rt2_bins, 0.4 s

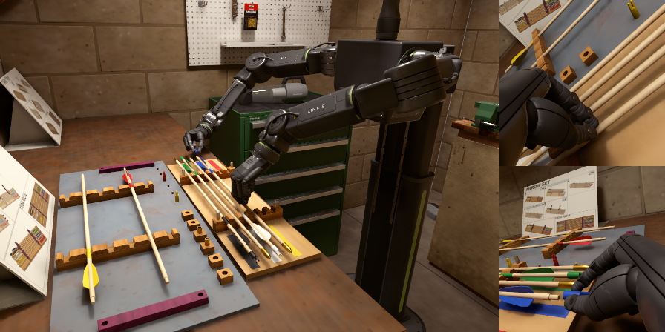R 576 -279 50, 16 86 -48, 97 -3 26, 0, tips 13 30 105, 13 48 106, 6 37 57, -8 35 51, -18 34 46. L 586 135 50, 0 1 -100, -100 0 0, 0, tips 12 -35 105, 20 -42 105, 5 -40 103, -8 -35 51, -18 -34 46. Base. Camera 917 848 445, -41 -84 -36, -90 43 1

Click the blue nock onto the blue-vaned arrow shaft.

0 128 128 129 128 128 128 255 128 128 128 128 128 128 128 128 128 128 128 128 128 128 128 128 128 122 128 128 128 255 129 121 125 126 134 125 128 131 127 128 127 127 127 127 126 128 128 128
